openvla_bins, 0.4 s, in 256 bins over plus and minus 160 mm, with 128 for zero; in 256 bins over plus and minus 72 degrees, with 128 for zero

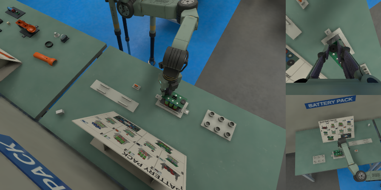R 114 -17 737, 2 44 90, 92 -36 15, 22. Base. Camera 757, -3 -44 -90

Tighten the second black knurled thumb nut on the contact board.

128 128 129 126 90 50 79 128 128 128
